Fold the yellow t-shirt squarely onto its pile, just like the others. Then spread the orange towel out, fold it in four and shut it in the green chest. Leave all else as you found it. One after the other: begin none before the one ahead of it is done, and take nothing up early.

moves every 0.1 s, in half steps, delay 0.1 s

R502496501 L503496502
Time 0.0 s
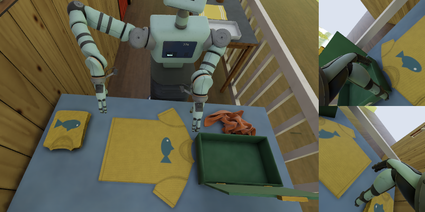C557 R441668360500600500503500400081t513490603i518589604m503590605e410602448 L549665336500600500496500600080t513510603i518411604m503411605e568680398

R502502501t500501500i500499500m500499500 L502502504t500499500i500501500m500501500
R503510499 L501512506
R505520496500502500500t500502500 L503524507500502500500t500495501i500503501m500502500e534518498
R504530493t500503501i500498501 L503532507t500497501m500501500e552522497
R504540491499502502500t500504501i500496501m500495500 L505542508500502500500t500496501i500504501m500505500e562526500
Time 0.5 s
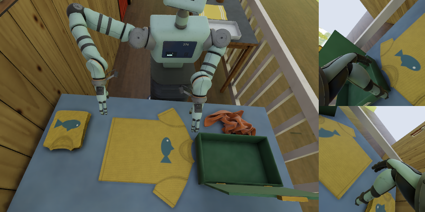C557 R442672359500600500503500400081t513491603i518588604m503589605e409604446 L549669337501600500497500600080t513508604i518413605m503412605e572682398

R503546488499504502500t500504501i500495501 L505550510499504502500t500491502i500506502m500502501e575524498
R503550488t500505500i500495500m500495500 L505556510t500496500i500502500m500502500e585520497
R503552488500502500500t500503500m500499500 L505558510502504501500i500503500e586510496
R504552486500504500500t500512501i500493501m500496500 L505558510t500491501i500506501m500504500e583502496
R504552486t500502500i500498500m500497500 L505556510501502503500t499500500i500496499m500502500e574500500
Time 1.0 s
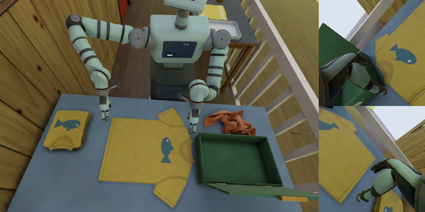C557 R442687355500600501500501400073t513497604i518581605m503584605e406613438 L550685339501600500500500600071t513502605i518420607m503415605e592688398

R506552487497502501500t500504500i500495500m500495500 L505556510501504503500t500497500i500499498m500507500e553508510
R505552489497504501500t500502499m500495500 L505556510t500500499i500501498m500505500e537514517
R503550488i500496500m500495500 L504556512500504500500t500494499i500505498m500509499
R503552488500502500500t500504500i500496500m500495500 L505556510500504500500t500498499i500507499m500505500
R505548489500502500500t500505500i500496500m500495500 L503552509t500497500i500503500m500505500
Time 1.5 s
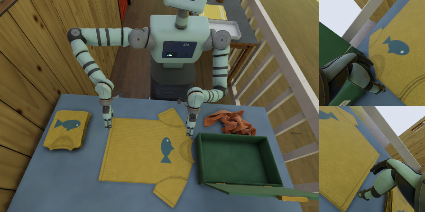C557 R443702351500600500497500400059t513504604i518575606m504577605e405625431 L550701341501600500503500600058t513495605i517425605m504424605e606691401

R505540489499504502500t500505500i500496500m500495500 L503544509499502502500t500496500i500505500m500505500
R503530492t500504500i500496500m500495500 L502534508t500495500i500504500m500505500
R503520495t500504500m500498500 L503524507502502501500i500503500m500501500
R501510498t501515498i500490499m500495499 L504514505502502501500t501485498i500510499m500505499
R502502501500500500500t500501500i500499500m500498500 Lt500499500i500501500m500502500
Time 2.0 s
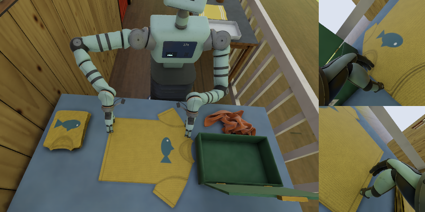C557 R443712348500600500495500400048t513510604i518570605m504571605e405635426 L551712343500600500505500600048t513491604i517431605m504430605e610694406

Lt500490499i500507499m500505499
Rt499493501 Lt499506501i500496501m500500501
Li500497500
hold
Lm500499500
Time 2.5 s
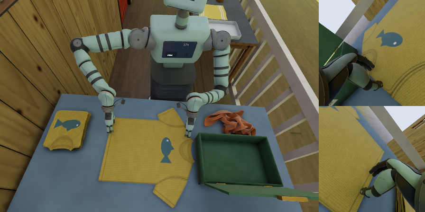C557 R443712348500600500495500400046t513511605i518568605m504569605e405635426 L551712343500600500505500600043t512488605i517433605m504432605e611694406

R502494504 L502494504
R502492504
hold
L502496501
hold
hold
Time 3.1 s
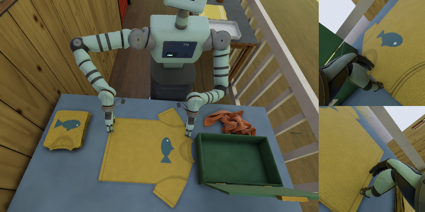C557 R443712349500600500495500400046t513510605i518568605m504569605e405635426 L551712343500600500505500600045t512490605i517432605m504431605e611694406

R503502502 L499502502
R504510500 L497508501
R503512499 L497512501
R503512499 L497512501498500499500
R503512499 L497512501
R503510499 L497512501
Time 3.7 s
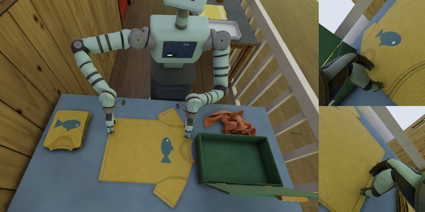C557 R444715348500600500495500400046t513510605i518568605m504569605e406637425 L550714343500600500505500600045t512490605i517432605m504431605e610694406

R503504502
hold
R502496501
hold
R502498501 L502498501
R502500501
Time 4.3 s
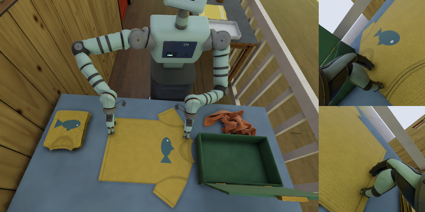C557 R444717348500600500495500400046t513510605i518568605m504569605e406639425 L549717342500600500505500600045t512490605i517432605m504431605e610694406

R501502503500502500500 L502500501
R501502503
R503502502
R503502502 L501498503
R501502503 L501500503
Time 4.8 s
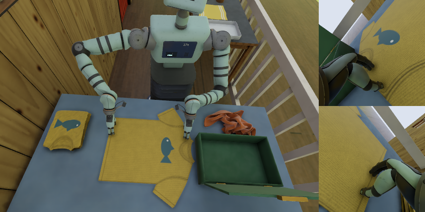C557 R444718348500600500494500400046t513510605i518568605m504569605e406640425 L549717342500600500505500600045t512490605i517432605m504431605e610694406

R501502503 L502500501
L502500501
R501504503
Rt500502500i500498500m500498500 L502500501t500498500i500502500m500502500
R501502503t501509499i500495500m500497500 Lt501491499i500506500m500503500
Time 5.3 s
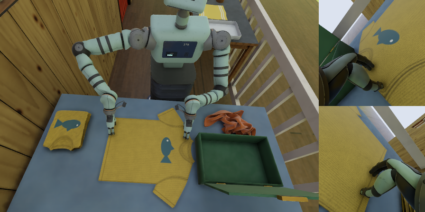C557 R444718348500600500494500400046t512510605i518568605m504569605e406640425 L549718342500600500505500600045t512490605i517432605m504431605e610695407

Rt501520497i500488498m500494499 L502500501t502480497i500513499m500507499
Rt502528493i500482496m500491498 Lt502474494i500517497m500509498
Rt501520495i500486497m500492498 Lt501483496i500512498m500508498
Rt501506499i500494500m500495500 L501500503t500495499i500505499m500506499
R502500504t500496502i500500501m500497501 Lt499504502i500500501m500504501
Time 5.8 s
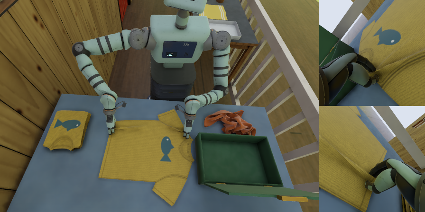C557 R444719348500600500494500400011t514534600i518554603m504560603e406641425 L549718342500600500505500600010t514467601i517447603m504440604e610695407

R502500504t499493503i500502501 Lt499506502i500498501m500502501
R502502504t499494502i500502501m500499501 L502500501t499506502i500498501
Rt499495502 Lm500502500
Ri500502501 Lt500503501i500498501
R501504503t500496501 Lt500503501m500501501
Rt500496501m500500501 Li500498501
Rt500494501i500504501m500501501 Lt500504501i500496501m500498501
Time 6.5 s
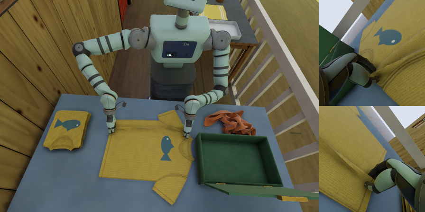C557 R444719348500600500494500400015t513528603i517553604m504557604e406641425 L549718342500600499505501600015t513473603i517447604m504444605e610695407

R501502503t499490501i500508501m500504501 L502502501t500508501i500493501m500495500
Rt499488501i500510501m500507501 Lt500511501i500490501m500493500
Rt500489501i500509501m500507501 Lt500510501i500490501m500493501
Rt500490501i500508501m500507501 L502502501t500509500i500491500m500494500
Rt500492501i501507501 Lt500508500i501493500
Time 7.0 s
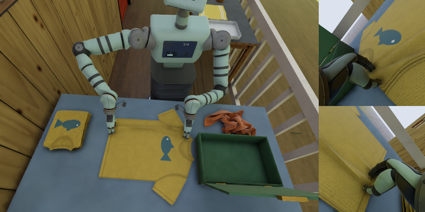C557 R444719348500600500494500400031t513518604i517561605m504562605e406641425 L549718342500600499505501600031t513482604i517439605m504437605e610695407

Rt500493501m500505501 L502500501i501494500m499497500
Rt500499501i500501501m500500501 L502500501t500501500i500499500m500500501
R502502501t501509499i500495499m500498500 Lt500494500i500503500m500501500
Rt502522496i499487498m500494499 Lt501479496i499512498m500506499
Rt503532489i499480494m500490497 L502502501t503466489i499521495m500511497
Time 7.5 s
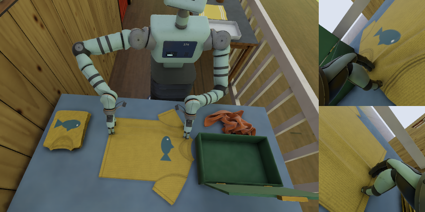C557 R444718348500600500494500400033t513517604i518562605m504564605e406641425 L550718342500600499505501600035t513484604i518437605m504435605e610695407

R501502503t503530488i499481494m500489497 Lt504463483i499525492m500514496
Rt502518493i500487496m500491498 Lt503475488m500511497
R501500503t500505499i500494499m500497500 Lt501489496i500511497m500506500
Rt500500501i500497500m500500501 Lt500495499i501508498m500501501
Rt499498502i500498501m500501502 L502500501t500501502i501505500m500500502
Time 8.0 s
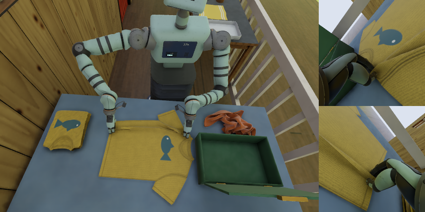C557 R444719348500600500494500400002t514537600i517550603m504553603e406641425 L550719342500600500505500600000t514461599i517449603m503448603e610695407

R502502501t499496502i500499501 L500502500t499503502i500504500
Rt499496502i500500501 Lt499504502i500502500
R501504503t499496502m500500501 L501504503t499504502
Ri501501501 Li500500501
Rt500496501i501503501m500502501 L501502503t499504502i500498501m500498501
R501502503t500492501i501505501m500503501 Lt499508502i500495501m500497501
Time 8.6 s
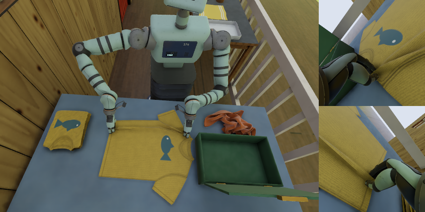C557 R444719348500600500494500400006t513533603i517550604m504552604e406641425 L550719342500600499505501600004t514466602i517451604m503448604e610695407

Rt500490501i500507501m500505501 Lt499511502i500493501m500495501
Rt500490501i500507501 Lt499511501i500492501
Rt499491501i500507501m500505501 L502502501t500511501i501493501m500496501
R502502501t499492501i500507501 Lt500510501i501494501m500497501
Lt500508501m500497501
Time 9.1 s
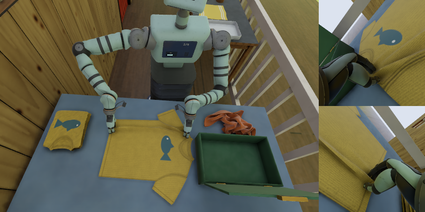C557 R444719348500600500494500400018t513524604i518554605m504556604e406641425 L550718342500600499505501600018t513475604i517445605m503444605e610695407

Rt500499501i500502501m500500501 Lt500502501i500499501m500500501
Rt501511498i500494499m500498500 L500502500t501491498i500504499m500502499
Rt503526491i500485495m500492497 Lt502478494i499512497m500506498
Rt505537482i499476490m500488495 L502502501t504468487i499519493m500510496
Rt504530484i499480491m500489496 Lt503472486i499518492m500510496
